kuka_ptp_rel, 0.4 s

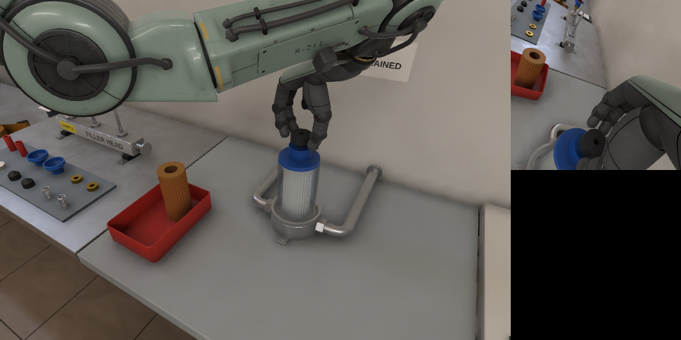R joints 58 31 70 38 -109 -97, 457 -392 226, 1 0 -100, 66 75 1, 44, tips 20 24 148, 31 88 150, 8 88 150, -13 48 79. Torso joints 839. Camera -37 -446 504, 78 22 -59, 26 -97 -2

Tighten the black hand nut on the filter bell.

PTP_REL {A1 0.67, A2 2.50, A3 -4.39, A4 -0.43, A5 1.03, A6 -1.72}
GRIP(44.4)
